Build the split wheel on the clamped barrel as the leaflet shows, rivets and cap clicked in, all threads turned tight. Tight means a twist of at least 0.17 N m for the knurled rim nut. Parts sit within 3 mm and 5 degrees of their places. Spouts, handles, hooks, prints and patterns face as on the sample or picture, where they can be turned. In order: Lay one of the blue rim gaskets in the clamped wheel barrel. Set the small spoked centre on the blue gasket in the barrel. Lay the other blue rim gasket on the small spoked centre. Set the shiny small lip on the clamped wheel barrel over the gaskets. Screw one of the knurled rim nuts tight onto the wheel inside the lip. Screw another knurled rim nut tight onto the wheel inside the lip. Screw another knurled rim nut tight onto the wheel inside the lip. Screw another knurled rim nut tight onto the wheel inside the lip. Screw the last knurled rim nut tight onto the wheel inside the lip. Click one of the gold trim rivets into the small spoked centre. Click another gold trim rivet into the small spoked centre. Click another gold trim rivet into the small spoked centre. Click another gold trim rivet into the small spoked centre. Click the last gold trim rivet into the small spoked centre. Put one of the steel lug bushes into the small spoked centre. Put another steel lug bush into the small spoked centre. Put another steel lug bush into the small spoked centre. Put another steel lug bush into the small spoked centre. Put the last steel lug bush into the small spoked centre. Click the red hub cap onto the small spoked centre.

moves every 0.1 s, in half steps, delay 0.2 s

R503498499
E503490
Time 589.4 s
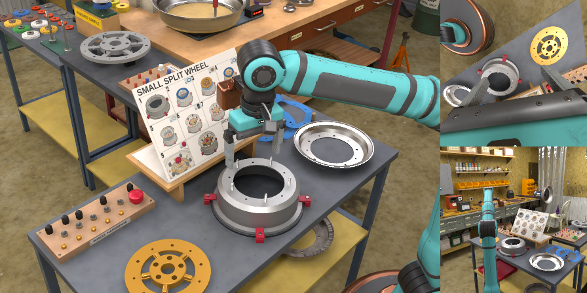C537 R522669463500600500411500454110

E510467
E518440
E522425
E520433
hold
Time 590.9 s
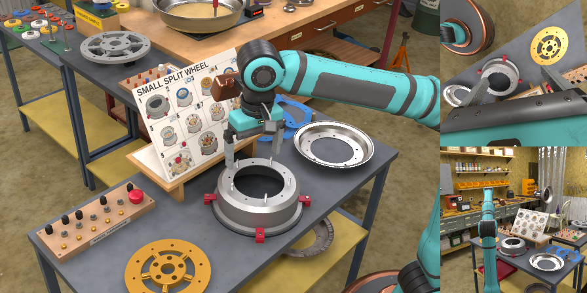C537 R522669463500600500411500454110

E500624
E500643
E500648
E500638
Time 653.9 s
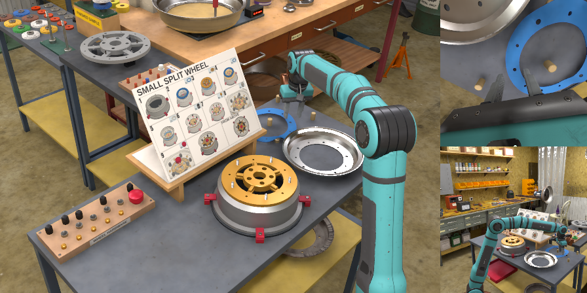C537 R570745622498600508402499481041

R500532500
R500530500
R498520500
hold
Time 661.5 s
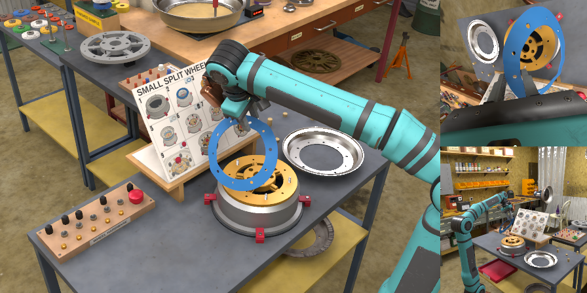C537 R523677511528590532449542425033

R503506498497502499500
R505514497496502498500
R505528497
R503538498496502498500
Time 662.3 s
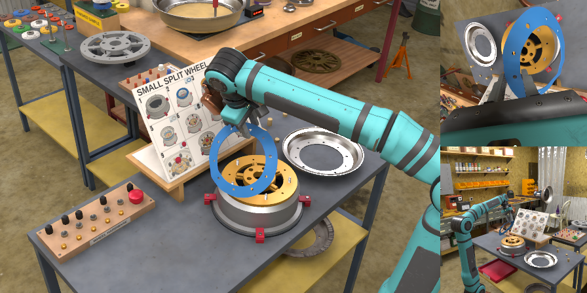C537 R524684511530591529448541425033

R547534540
R555530545
R557532544
R556536542
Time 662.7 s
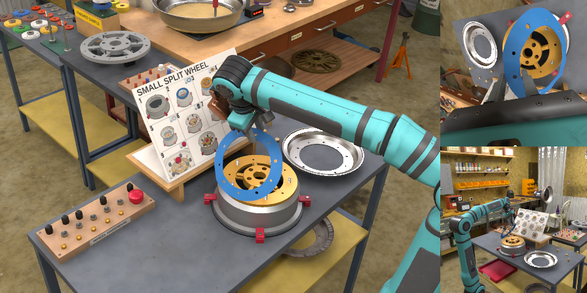C537 R530691518530591529448541425033

R551544543
R544550543496500498500
R536554541489498495500
R527556540484498494500
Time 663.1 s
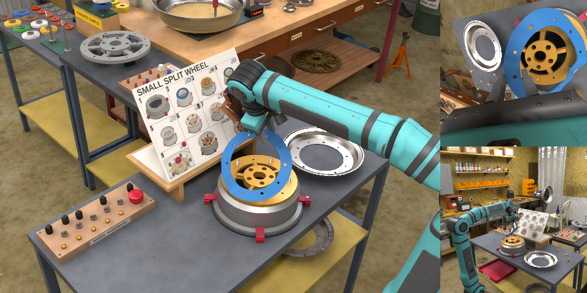C537 R538697524530591529448541425033

R520558533479498497500
R515556526476498504500
R513552520474498512500
R510550515474498519500
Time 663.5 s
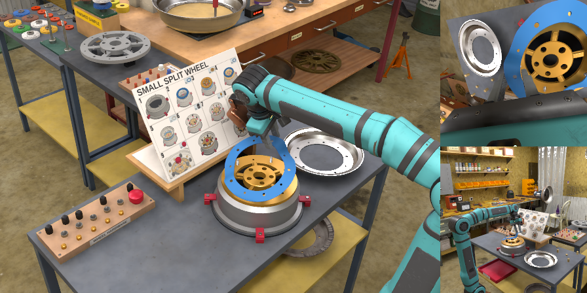C537 R542707530532593521450535421033

R507546512475498520500
R505542509477500519500
R505538504479500520500
R506534501484500519500
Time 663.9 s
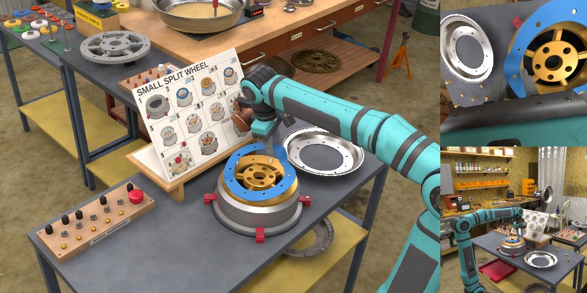C537 R543716533522597506448516416033

R507530500490500518500
R506524499493500516500
R504522500495500515500
R502516499496500512500
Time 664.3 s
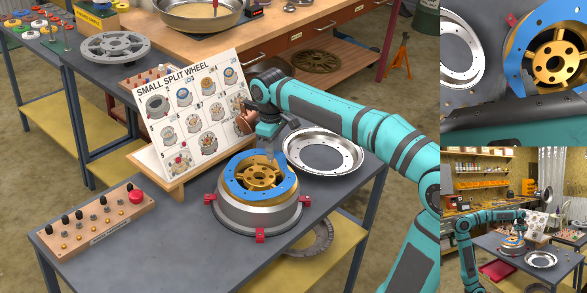C537 R544721534513599499447506415033

R502510499
hold
hold
hold
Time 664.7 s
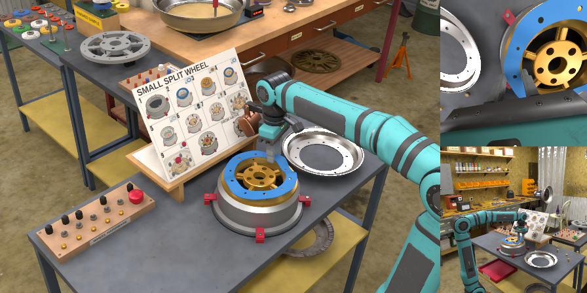C537 R544724534507600496447500415033

R500498500500498500500
R497498502500494500500
R493500504500488500500
R489500505500484500500
hold
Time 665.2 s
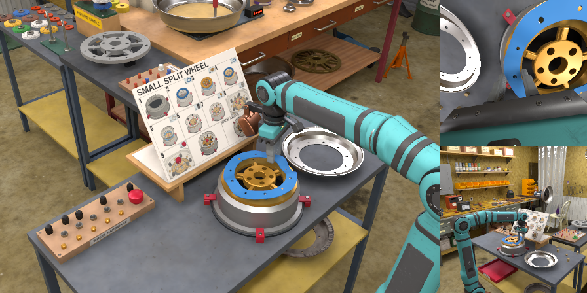C537 R544724534507600496448500414033

R497498499500496500500
R502500499
R504502498
R502506499
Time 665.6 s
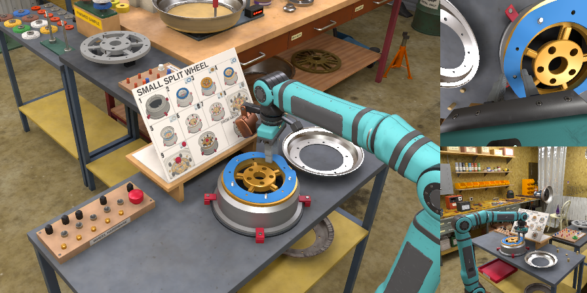C537 R543724535507600497453500412033

R502508499
R502510499
R502510499
hold
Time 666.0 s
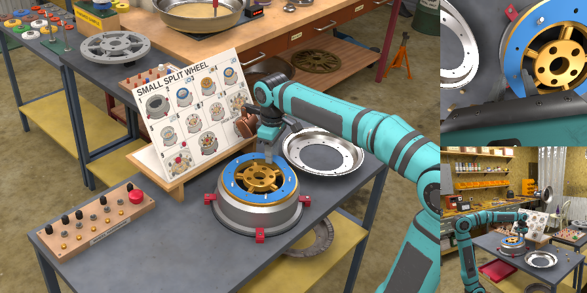C537 R543726535507600497453500412033

hold
hold
R501498497
hold
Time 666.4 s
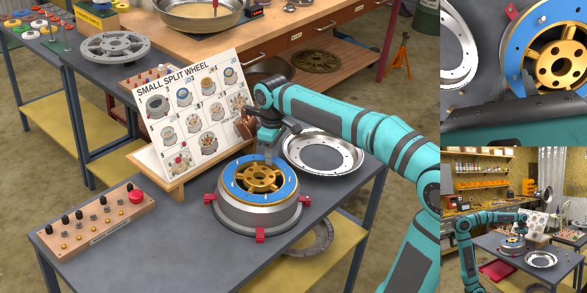C537 R543727535507600496453500412033

hold
hold
R502498499500500500506
hold
hold
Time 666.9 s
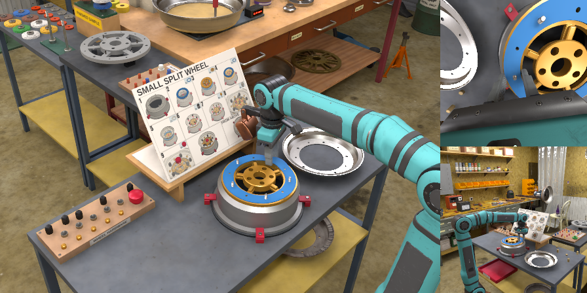C537 R543727535507600497453500412037

hold
R501494497
R498480496
R496460493501500502503
R493436483501504502500
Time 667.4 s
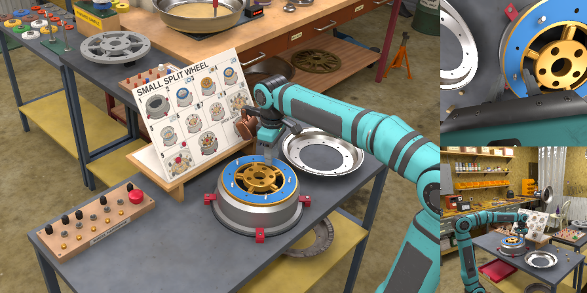C537 R543727535507600496453500412039

R489416472502510504509
R484396458505522504500
R481384446506534506508
R479382441505540509500
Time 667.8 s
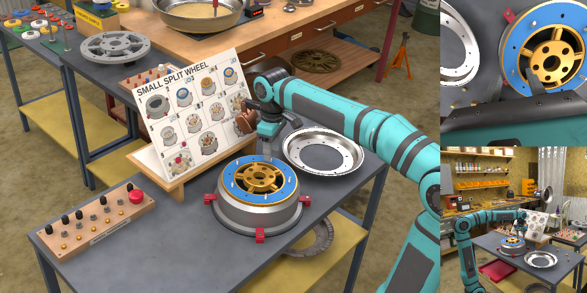C537 R542719533506600497451500413051

R480390441506540508500
R484410449503530508500
R488432461501518504500
R492458474
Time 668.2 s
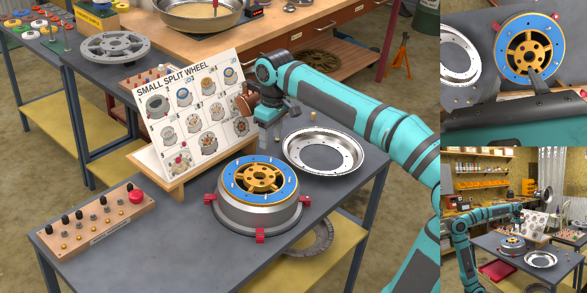C537 R538699523501600500433501426059

R497480486500504500500
R500492494
hold
hold
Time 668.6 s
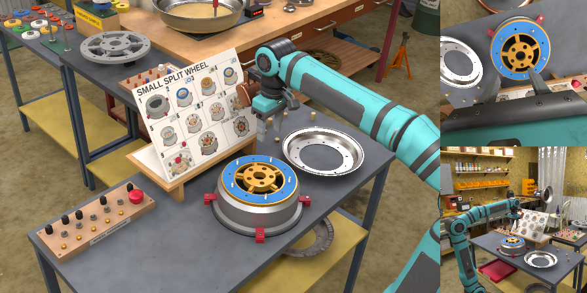C537 R537692519500600500429500430059

hold
R520504508
R541510521500504503497
R572518538500510508500
R597526553500518511496
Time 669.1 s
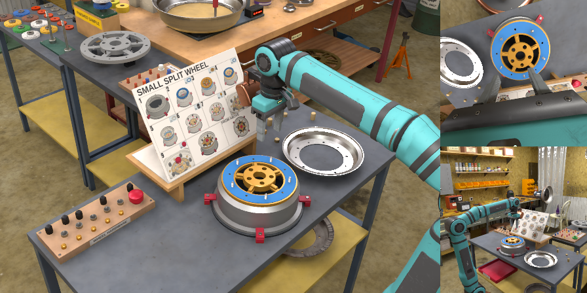C537 R537692519500600500429500430059

R618532565500524514500
R630536571501528517495
R634538574499530520500
R636538576500532520496
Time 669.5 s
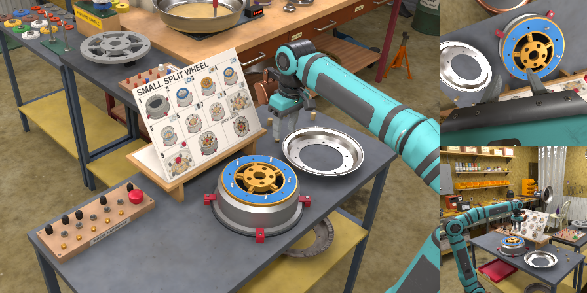C537 R553697528494600500423495437047

R637540576498532520500
R636540577497532519495
R636540576495532520500
R636540577494532520496
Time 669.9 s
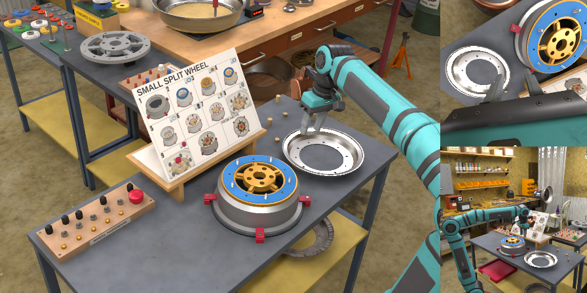C537 R572702539483599501415486450043

R636538577495532520500
R637538576494530519496
R638538576493530519500
R637540577491530520495
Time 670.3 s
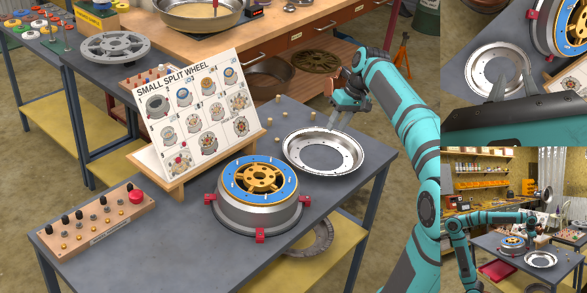C537 R593709552472596501410474466034

R636542576490530520500
R634546575489530520496
R627554573488528518500
R611564569487526518500
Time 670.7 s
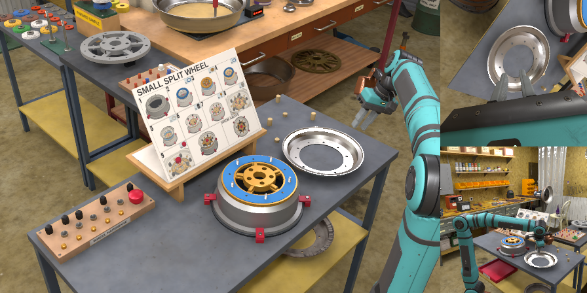C537 R618716566460591502409460485021

R585578560489522515500
R556588547491518512500
R524584530494512508500
R502572516
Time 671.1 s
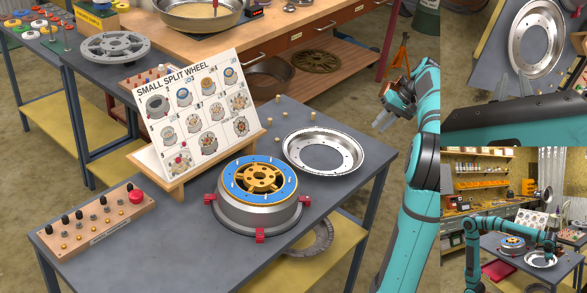C537 R634725576451587503413451499021

R494546506
R494524502
hold
hold
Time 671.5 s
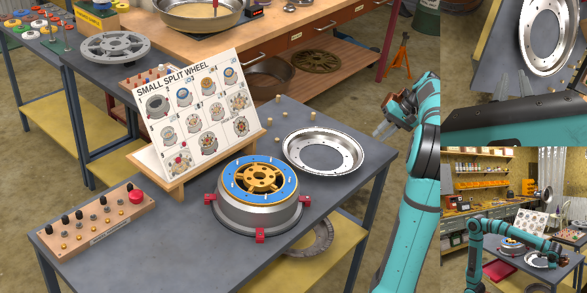C537 R637739580448586503415448505021

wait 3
R498496496
R496496496
hold
hold
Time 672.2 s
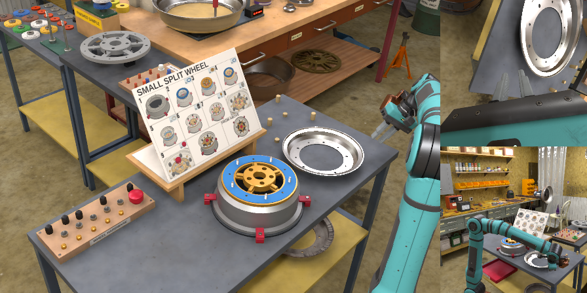C537 R636739580449586503414449505021

hold
R489492487
R477488475
R462484460
R455484455
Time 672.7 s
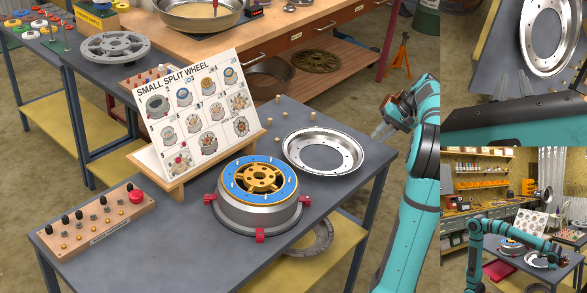C537 R635739580449586503414448505021

R455488455
R462494460
R470506472
R481514479
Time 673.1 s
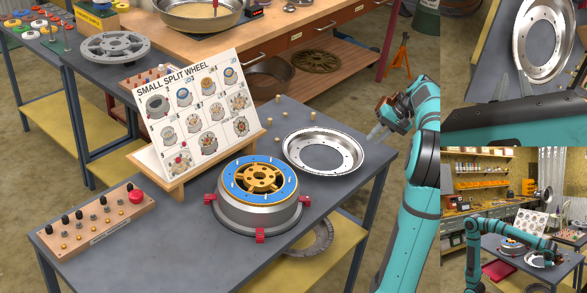C537 R629737573449586503414449505021

R489514489
hold
R498500496
hold
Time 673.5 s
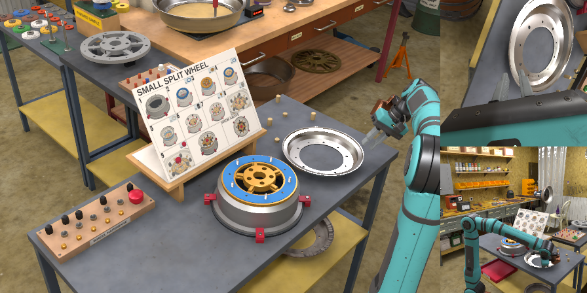C537 R626739570449586503414449505021

hold
R492510498
R482524499500498500500
R474540500
R470546500
R470546500
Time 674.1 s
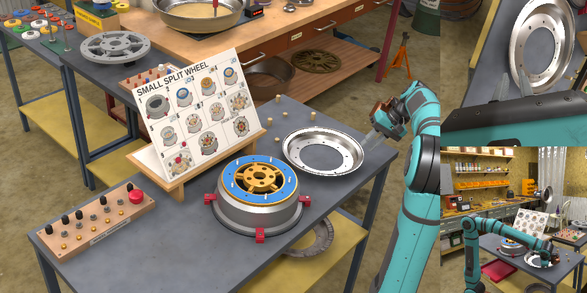C537 R624741570449586502414449505021

R472542499
R480528499
hold
hold
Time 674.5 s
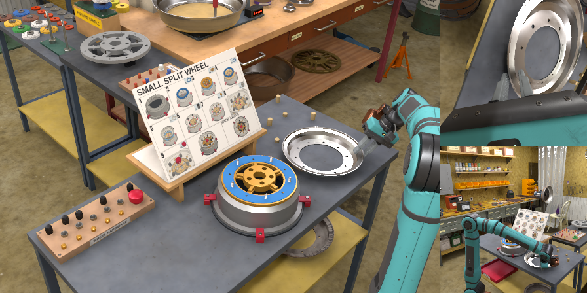C537 R620748571449586502414449504021

R500498498
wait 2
R500498498502500500494
hold
R500498498500500500494
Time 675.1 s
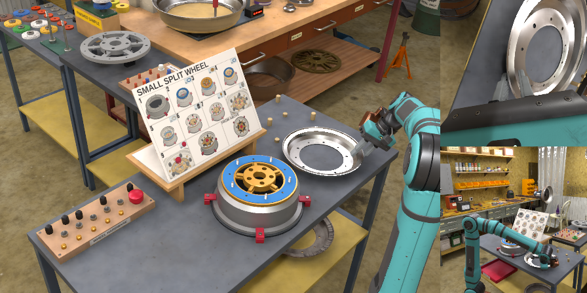C537 R619750571449586502414448504021

hold
R500496498500500500496
hold
hold
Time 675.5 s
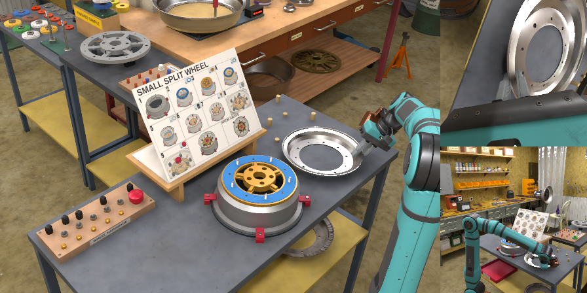C537 R619750571448586502415448504012

hold
R500494498500500508500
R500488498501500518500
R500482498501500524500
R502474498501500524500
R502470498
R500468496501500514500
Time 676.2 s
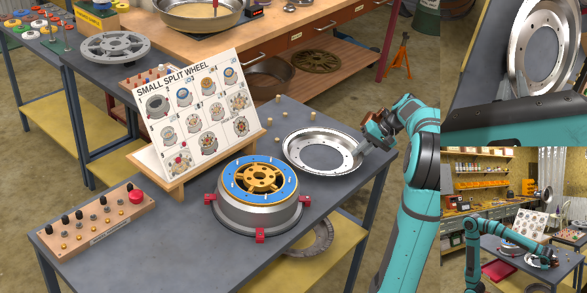C537 R619750571442582503418442504012

R498476496
R500482498
R500488498
hold
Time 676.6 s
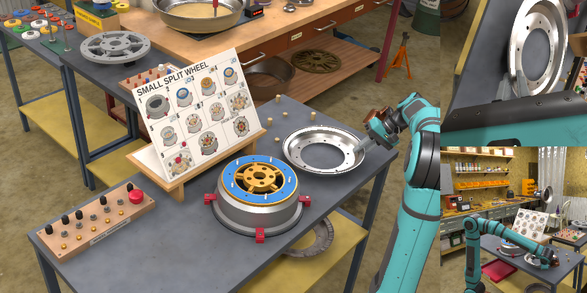C537 R619746571437578503422437504013

R500494496502502506504
hold
R500494498
hold
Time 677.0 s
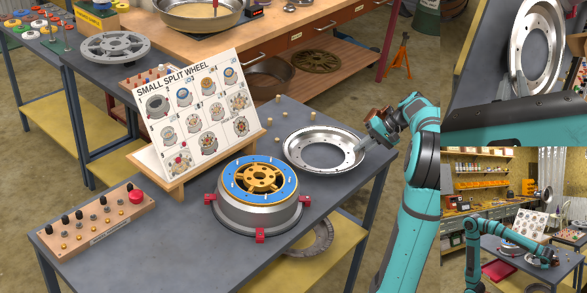C537 R619745571437577503423437504014

R500494498500500504500
hold
hold
R498494498501500518500
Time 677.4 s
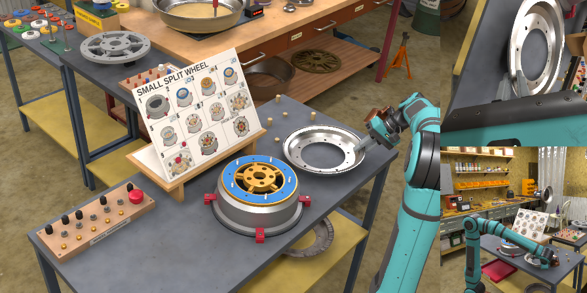C537 R619745571436577503423436504014

R498494498502500530500
R498496498502500542500
R500498500502500546504
R500498498502500546500
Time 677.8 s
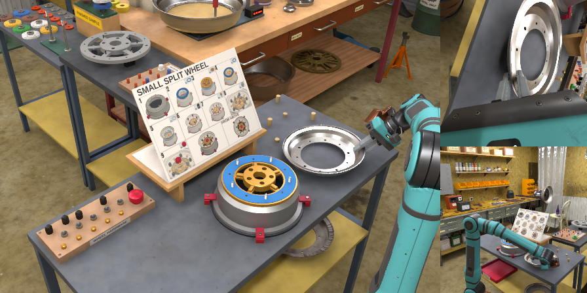C537 R619745570430571504429430504015

R502500498502500544504
R502498496502500538500
R502496498501500530504
hold
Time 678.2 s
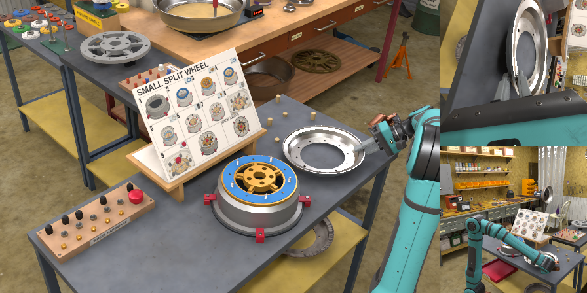C537 R619746571416554504446416503017

R500494498501500512504
hold
hold
hold
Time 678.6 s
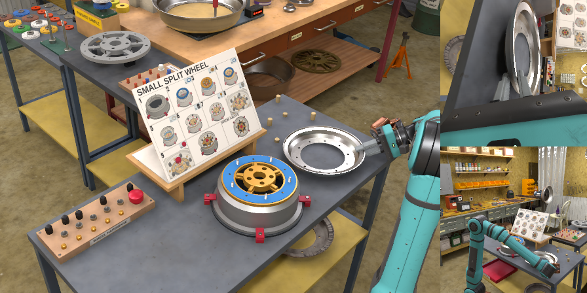C537 R619746571412547504453412502018

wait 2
R498494498500500508490
R498492498
R498482498
R500470496
R500448496
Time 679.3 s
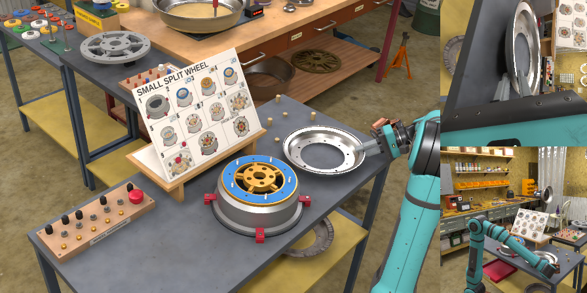C537 R619746571411546504454411502018

R500428496
R498402498500502504500
R494382494502504504500
R483374481502506506500
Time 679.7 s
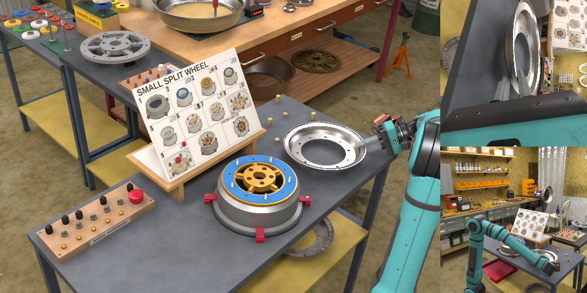C537 R619739571411546504454411503018

R470378466502508506500
R450400445500508506500
R432424427500508506500
R415454409501508506500
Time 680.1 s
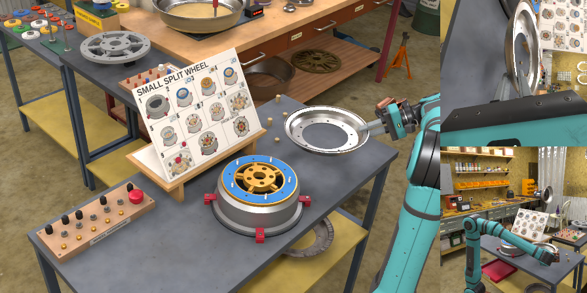C537 R617722569411546507454411504018

R406474398501508508500
R402486393501510508500
R403492392501510508500
R402494392501508508500
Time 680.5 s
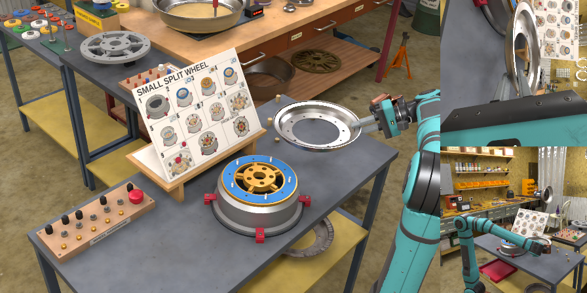C537 R603713554412545513455411507018

R400494392501508508500
R400496391501508508500
R400494390502508508500
R402494391502508508500
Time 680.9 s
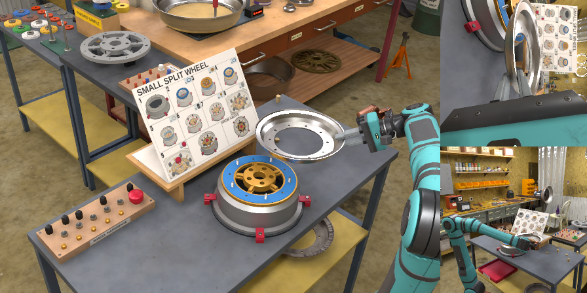C537 R587713537412544518457410509018

R402494392502506508500
R411498399502506508500
R420502410502504508500
R439506430
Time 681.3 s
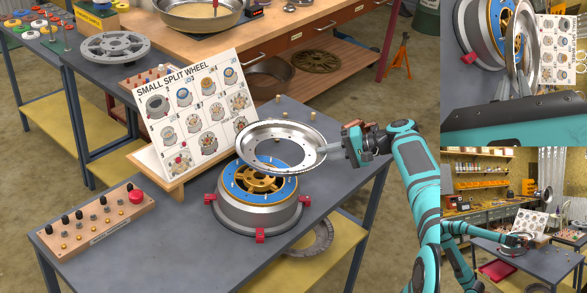C537 R571713520413544523458410511018

R454510447
R472514467
R484518480
R493512490
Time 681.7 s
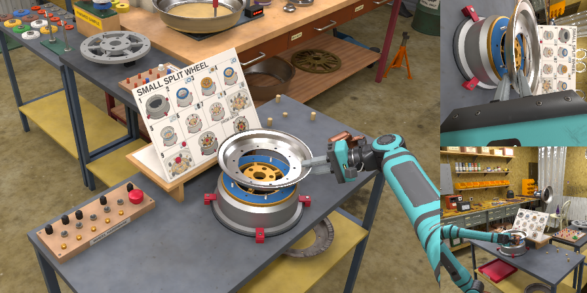C537 R561715509413543524459410512018

hold
R499498498
hold
hold
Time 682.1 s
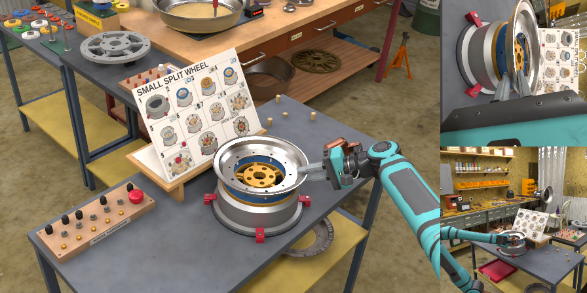C537 R559717507413543524459410512018

hold
hold
R502494501
hold
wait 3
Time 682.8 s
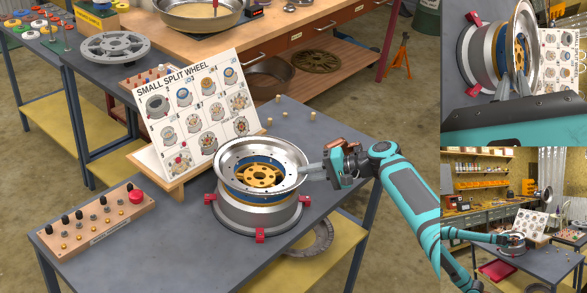C537 R559717507413543524459410512018

R500496500
R499500498502502506500
R499502498
R499502498
R499502498
R500506500
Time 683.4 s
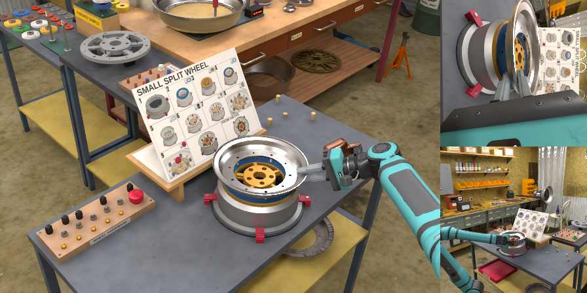C537 R559718507413543525459410512018

R502508499
R502510499
R502512499
R499496498501500504500
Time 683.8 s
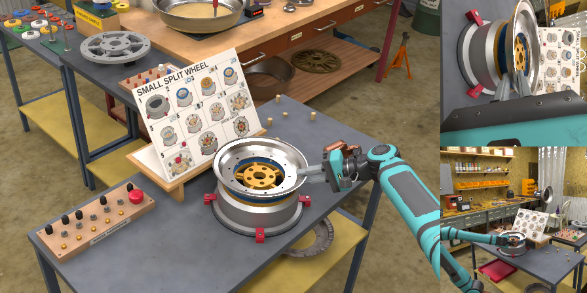C537 R559719507413541525460409511018

hold
R499486498
hold
hold
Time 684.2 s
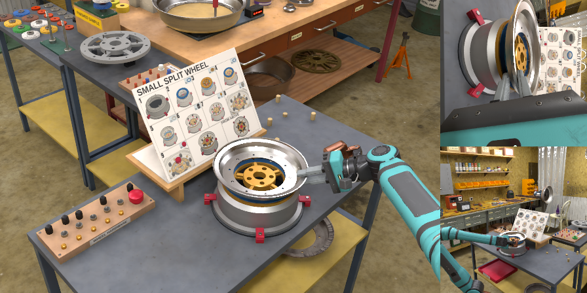C537 R559720507413543525459410511017

hold
R499496498
R499500498
R499506498
R499510498
R499512498
